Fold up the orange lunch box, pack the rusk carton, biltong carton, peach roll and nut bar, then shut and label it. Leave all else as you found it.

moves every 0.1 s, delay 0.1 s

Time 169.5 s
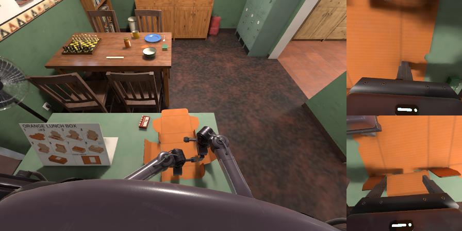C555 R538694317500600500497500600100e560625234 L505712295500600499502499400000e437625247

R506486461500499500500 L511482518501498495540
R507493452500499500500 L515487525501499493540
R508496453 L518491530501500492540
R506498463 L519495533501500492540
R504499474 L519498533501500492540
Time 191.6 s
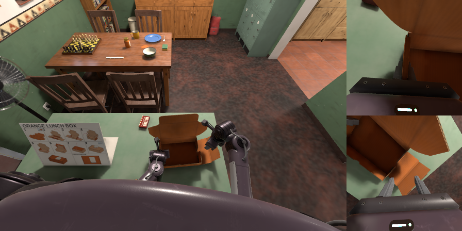C555 R550675321494599513563494577056e549625227 L478710323496588548600500509010e440624228

R513500501502525504500 L500505499
R517500501504532505500 L500503500
R519499501504534504500
R519500501504534504500
R519501501504533505500 L500503500
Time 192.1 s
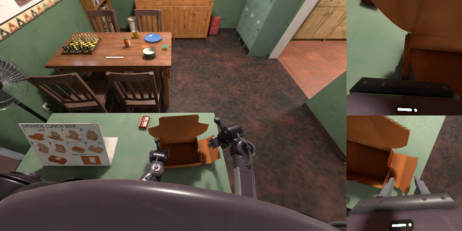C555 R558675321495598521593497535056e550625222 L478710322496588547600500508009e440623227

R530504503503523505500e498499502
R543508506501510504500
R545516506500502505500
R540525506500500505500
R525535504500500503500
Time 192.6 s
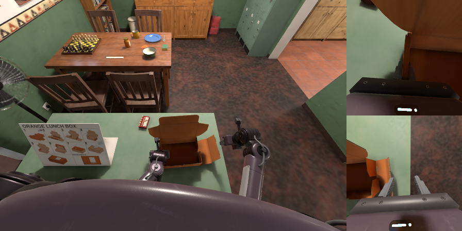C555 R578681323492596525600506508056e547625227 L478710322496588547600500508009e440623227

R509541502500500502500
R488533499
R470519498
R460503497
R458491497
